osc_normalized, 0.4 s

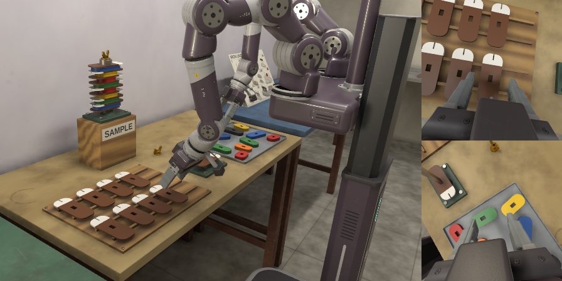R 425 -78 907, 20 46 -87, 91 -42 -1, 57. L 311 380 853, 53 -1 -85, -1 -100 0, 65. Base. Camera -276 1169 1347, 48 -80 -35, -84 -53 7

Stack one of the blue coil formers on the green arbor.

[0.168, -0.423, -0.283, 0.002, -0.003, -0.259, -0.21, 0.000, -0.002, 0.001, 0.000, 0.000, 0.000, -0.38, 0.000, 0.000, 0.000]
